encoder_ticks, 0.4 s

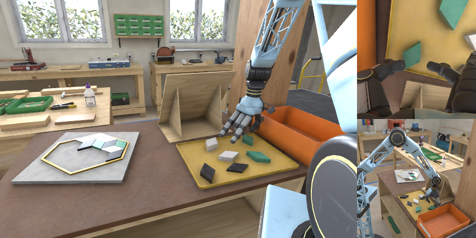R joints 73 38 2 105 -2 37 -129, 269 -620 932, 1 0 -100, 52 85 1, 46, tips 0 -36 158, 30 122 160, 0 33 161, -30 124 157. Torso joints 544. Base. Camera 197 210 1329, 41 -82 -39, -89 -45 1
2882,2481,2075,3240,2028,2472,583,46,0,-36,158,30,122,160,0,33,161,-30,124,157,544,0,0,2048

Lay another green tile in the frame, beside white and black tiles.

2890,2488,2074,3231,2023,2469,568,46,0,-36,158,30,126,156,0,33,160,-30,125,157,544,0,0,2048
